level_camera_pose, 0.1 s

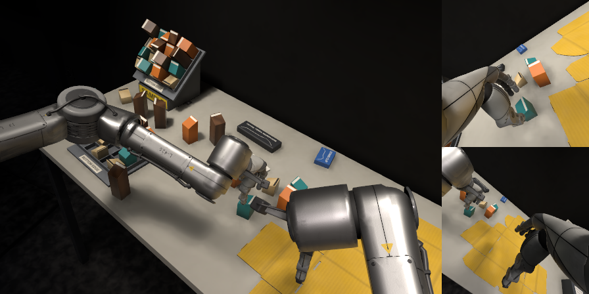R 191 567 389, 0 100 0, 60 0 80, 104, tips 9 -10 133, 25 112 135, 6 113 135, -11 113 131. L 114 741 681, 0 100 0, -50 0 -87, 51, tips 13 -17 134, 25 -85 135, 6 -84 136, -11 -43 71. Base. Camera 830, 3 65 76, 100 -5 0
R548642347500600500560500580104t500500500i500500500m500500500r500500500 L529685420500600500450500413051t500500500i500500500m500500500r500500500 B500500500

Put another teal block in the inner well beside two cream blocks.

L529687420500600500450500413050t500498500i500502500m500502500r500499500
